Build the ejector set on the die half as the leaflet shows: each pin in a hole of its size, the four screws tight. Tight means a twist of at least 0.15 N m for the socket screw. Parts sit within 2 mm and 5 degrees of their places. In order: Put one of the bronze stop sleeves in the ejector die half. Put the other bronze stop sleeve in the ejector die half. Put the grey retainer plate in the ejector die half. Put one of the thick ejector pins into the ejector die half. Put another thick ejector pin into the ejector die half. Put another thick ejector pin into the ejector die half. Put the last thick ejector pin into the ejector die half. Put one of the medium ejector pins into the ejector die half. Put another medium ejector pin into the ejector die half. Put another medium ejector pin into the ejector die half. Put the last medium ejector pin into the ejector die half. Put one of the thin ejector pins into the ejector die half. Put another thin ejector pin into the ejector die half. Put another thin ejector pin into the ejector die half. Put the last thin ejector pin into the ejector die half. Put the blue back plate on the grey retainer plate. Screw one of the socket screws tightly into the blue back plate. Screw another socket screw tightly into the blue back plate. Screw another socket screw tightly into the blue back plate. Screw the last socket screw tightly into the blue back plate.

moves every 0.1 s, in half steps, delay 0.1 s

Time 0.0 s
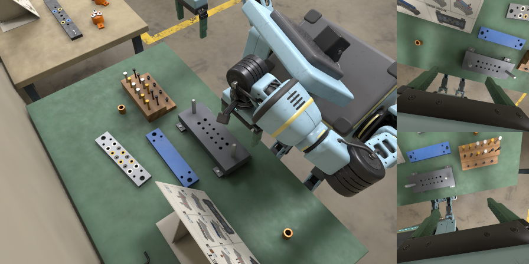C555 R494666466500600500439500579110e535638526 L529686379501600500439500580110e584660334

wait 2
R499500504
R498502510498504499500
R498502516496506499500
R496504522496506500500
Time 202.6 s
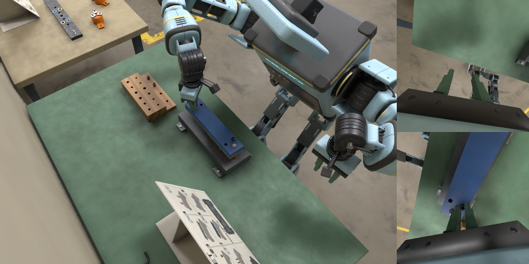C555 R493727433499600500460499408011e477663508 L592717361500600500435500576042e662689347

R503506504503568499500
R503506504501524498500
hold
hold
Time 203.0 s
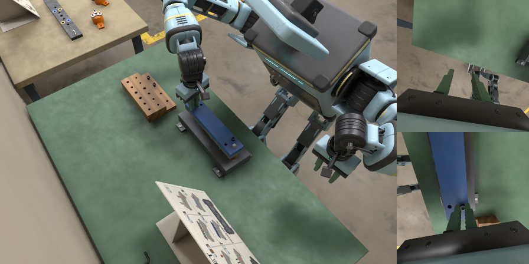C555 R493727433499600499427499432011e479660508 L592717361500600500435500576042e662689347

R504506502503452499510e483530499
R504506502503400499507
R504506502501382498500
R497502501500382500500
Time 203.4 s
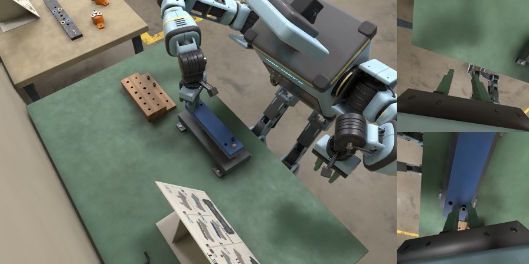C555 R494728433500600500467500406018e477664508 L592717361500600500435500576042e662689347

R497502501500382500500
R500500500500382500500e492520498
R500500500501382498500
R500500500501382498500
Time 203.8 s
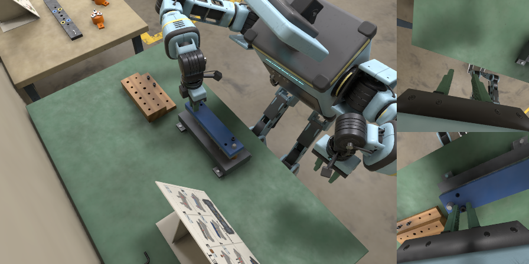C555 R494728433499600500553501415017e474670508 L592717361500600500435500576042e662689347

R498500499498380499500e494516499
R498500499498382499500
R500500500500382500500
R500500500500384500500
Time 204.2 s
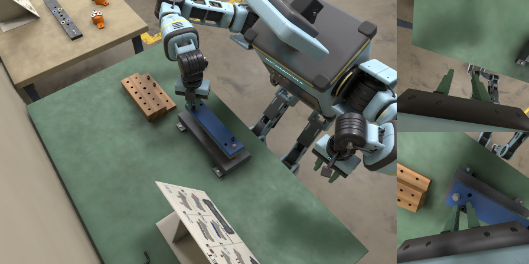C555 R493728433500600500599500489018e472675507 L592717361500600500435500576042e662689347

R500500500500388500500e496512498
R500500500501394498500e500500500
R501500498501392498500
R501500498500386500500e496512498
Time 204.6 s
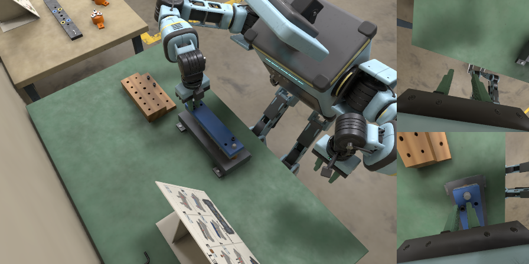C555 R493728433500600501575500566018e471677507 L592717361500600500435500576042e662689347

R500500500500382500500
R500500500498382499500
R498500499501382498500e496514498
R498500499501382498500
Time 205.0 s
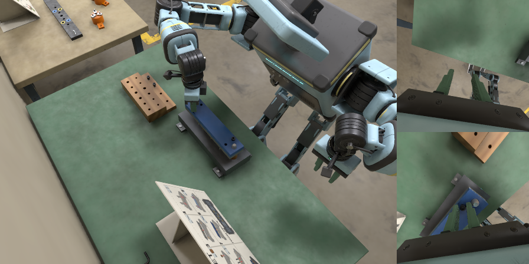C555 R493728433500600500496500600018e470681506 L592717361500600500435500576042e662689347

R500500500500380500500
R500500500500382500500e497514496
R500500500500384500500
R500500500500384500500
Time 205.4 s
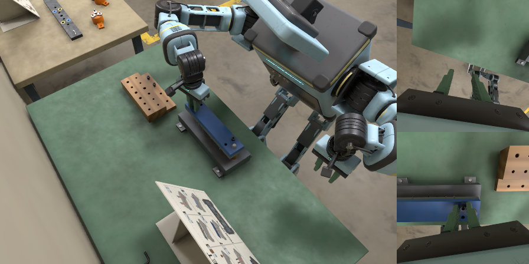C555 R493728433500600500419499558018e470684505 L592717361500600500435500576042e662689347

R500500500500418500500e500506496
R500500500500464500500
R500500500
hold
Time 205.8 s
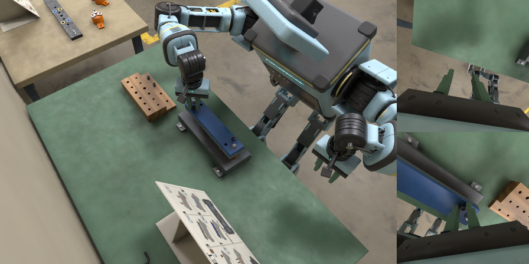C555 R493728433500600500401499514018e469686505 L592717361500600500435500576042e662689347

R500500500500502500483
R500500500500536500500
R500500500500584500500
R501500498500612500500e503484504
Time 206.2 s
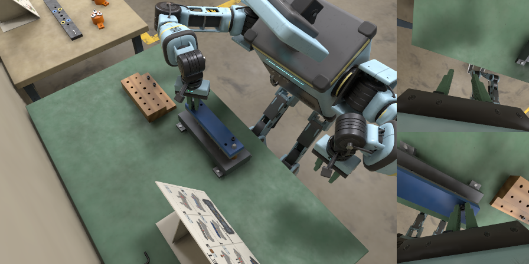C555 R493728433500600500406499533012e469686505 L592717361500600500435500576042e662689347

R501500498500618500500
R501500498500620500500
R503500499500620500500e504484502
R503500499500618500500
